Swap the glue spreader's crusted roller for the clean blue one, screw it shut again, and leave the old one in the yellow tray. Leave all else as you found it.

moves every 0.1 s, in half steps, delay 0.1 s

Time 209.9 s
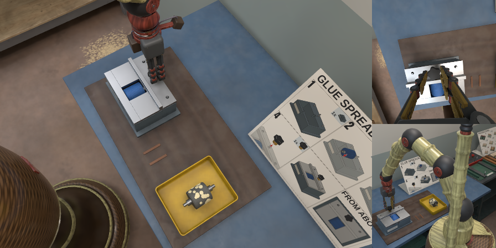C567 R482675365503600501544499410037e434522320

R495500493
hold
R495500493
hold
R497502494
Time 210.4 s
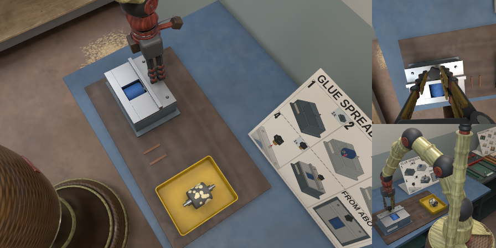C567 R482675365504600501544499410037e434521319

R497502493
R499502492
hold
R500504492
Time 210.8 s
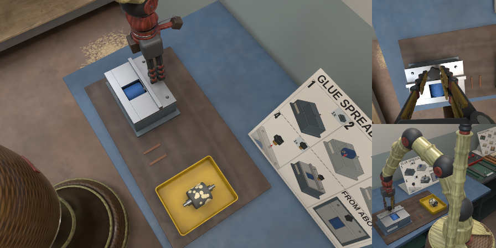C567 R482675365504600501544499410037e434521319

R502504489
R504502487
R506502487
hold
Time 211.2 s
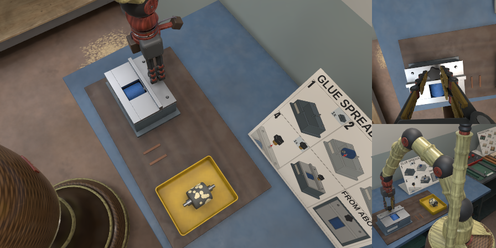C567 R482675364504600501544500410037e434521319

R502498489498502500500
R501496494
R497496496
R496498501
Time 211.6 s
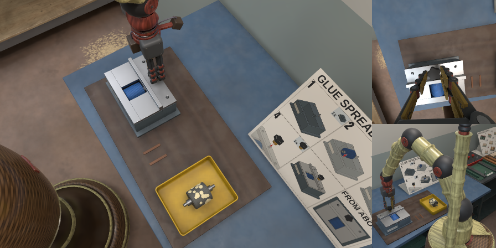C567 R482675364504600501543500410037e434521319

R496500501
R498502498
R498504498
hold
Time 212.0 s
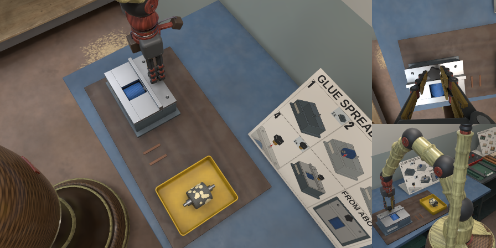C567 R482675365504600501543499410037e434521320

R498502498
R500502498
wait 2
R497502496500498500500
R499502494
R497502494
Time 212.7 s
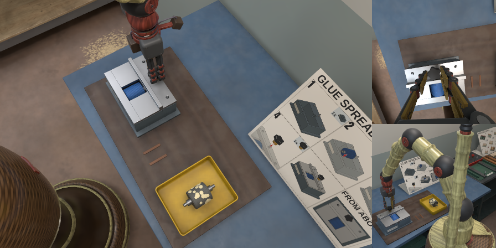C567 R482675365504600501543499410037e434521320

R497502493
R494502491
R494502489
R493502487
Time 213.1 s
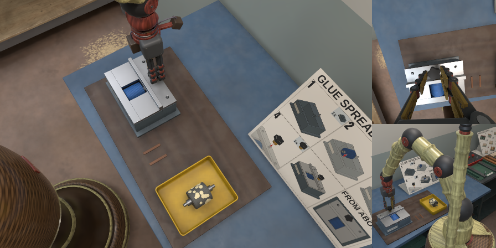C567 R482675365504600501544499410037e434521319

R489502486
R489502484
R489504486
R491504487
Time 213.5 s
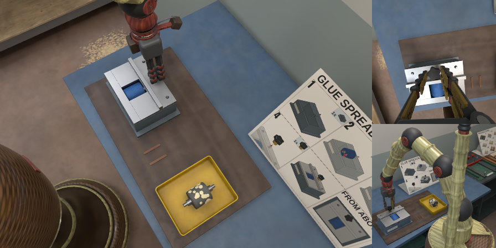C567 R482675364505600502544500410037e433520319

R492506489498502502500
R494506491
R495506495
R497506496
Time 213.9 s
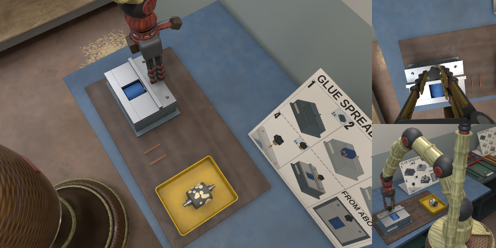C567 R482675364505600502543499410037e433521319

R500506500
R502506500498500502500
R502506502
R502504500
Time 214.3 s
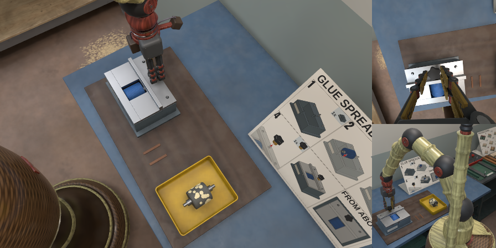C567 R482675365504600501543499410037e434521320

R502502500500498500500
hold
R500502500
R498500500
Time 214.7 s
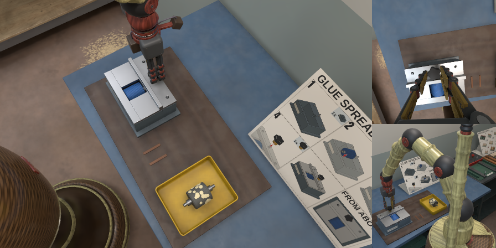C567 R482675365504600501544499410037e434522320

hold
R496500503
R494500503
R493500503
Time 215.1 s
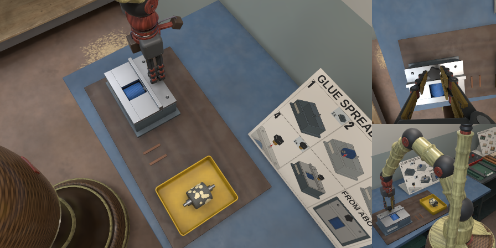C567 R482675365504600501544499410037e434521320

R493500505
R493500503
R494500503
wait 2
R496500501499500504500
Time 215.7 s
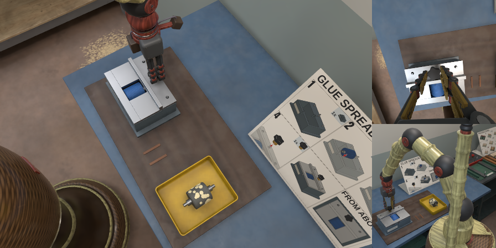C567 R482675365504600501544499410037e433521320

R496500499498498509500
hold
hold
hold
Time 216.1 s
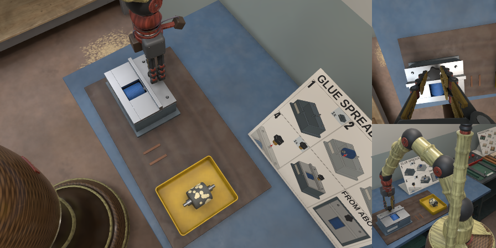C567 R482675365501600500544500410037e435522320

R496500499500550502500
R496500499500600502500
R496498499500624502500
R494498499500626502500
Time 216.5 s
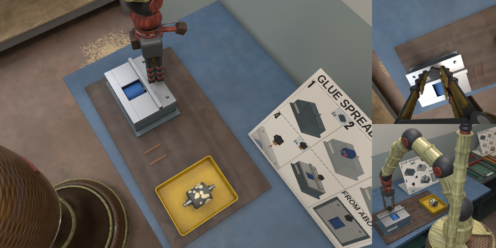C567 R482675365500600500513500401037e435522320

R494498499502626502500
R494498499502626502500
R494498499502626502500
R494498499502626502500
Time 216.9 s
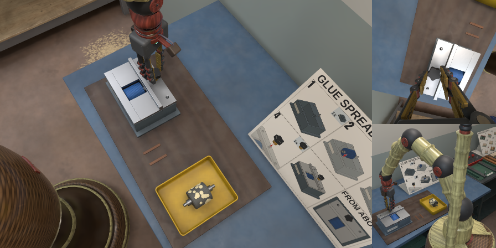C567 R483675364500600499431500428037e435522320

R494498499504626501500
R494498499504628501500
R496498499502628500500
R496498499500626500500
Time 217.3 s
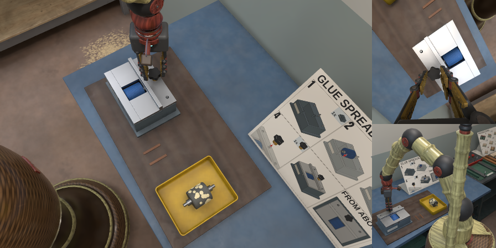C567 R482675364500600500400500508037e435522319

R496498499502626502500
R496498499502626502500
R496498501502626502500
R496498499502626502500
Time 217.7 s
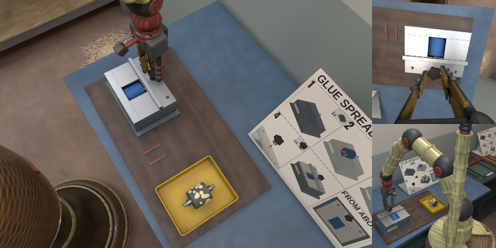C567 R482675364500600500444500583037e435522319

R496498499502626502500
R498498498502626500500
R498498498502628500500
R498498498502628500500
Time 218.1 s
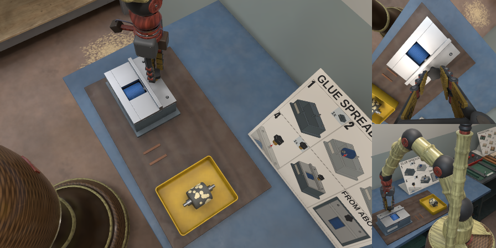C567 R482675364501600499529501596037e434522320

R498498498502626500500
R497498496502624500500
R497498496502626500500
R497498496502622500500
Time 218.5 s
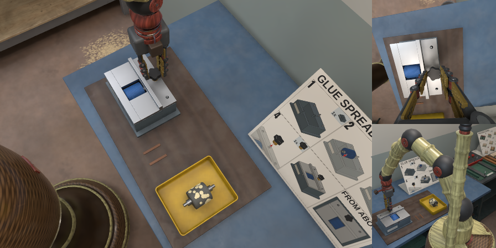C567 R482675364500600499593500537037e435523320

R497498496502604500500
R497498496502582500512
R497498494500558500500
R497498494500536500500
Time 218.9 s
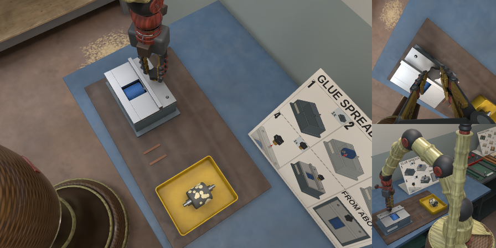C567 R482675365500600500593500464037e435523319

R497498494500516500500
hold
R497496496
hold
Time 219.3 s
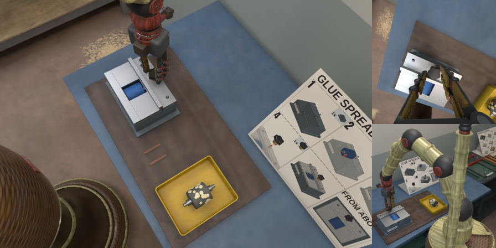C567 R482676364500600500586500449044e435523319

hold
hold
R500498498500452500500
R500498498500402498500
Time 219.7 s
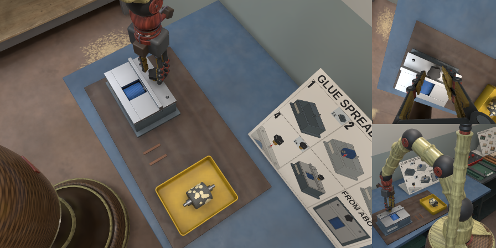C567 R482675364500600500586500449049e435523319

R500496498500378498500
R500496498500376500500
R500496498500376500500
R499496496500376500500
